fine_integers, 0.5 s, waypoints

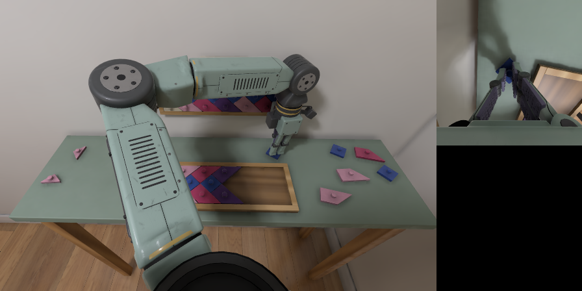R 674 -164 26, 0 0 -100, -98 -21 0, 11. Base. Camera 235 2 510, 67 2 -74, 3 -100 0
67438,-16429,2614,24479,-19684,19,1086,0,0,0

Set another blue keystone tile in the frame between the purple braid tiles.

67216,-16143,4569,24484,-19677,24,0,1,-1,0
